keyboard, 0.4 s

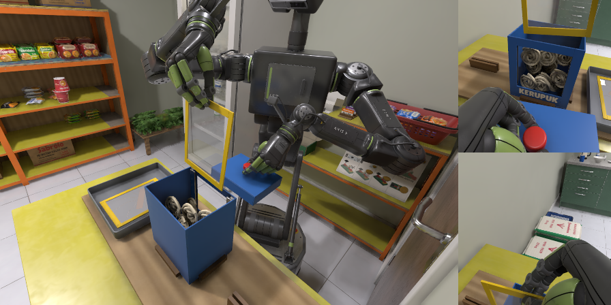R -39 139 418, 37 84 -41, -69 -5 -72, 0, tips 16 38 124, 24 51 125, 7 51 125, -10 43 56, -22 42 51. L 74 390 568, -63 77 15, 22 -1 97, 9, tips 15 -32 124, 16 -66 125, 7 -45 63, -10 -43 56, -22 -42 51. Base. Camera 1360, 3 51 86, 100 -5 0

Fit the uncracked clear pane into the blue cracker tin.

R> d8 f12 w7 i1 q1 L> x9
